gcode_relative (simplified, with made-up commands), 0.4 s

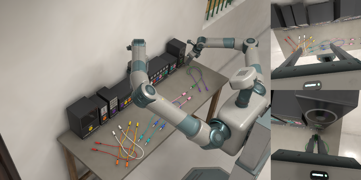R 700 -482 62, 34 1 -94, 1 -100 0, 14. L 626 199 357, 0 0 -100, 0 -100 0, 128. Base. Camera -281 1228 1580, 48 -54 -69, -73 -68 2

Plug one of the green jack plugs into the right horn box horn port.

T1 G91 G1 X5.8 Y-0.2 Z-1.3 A0.0 B0.0 C0.0 S0.1
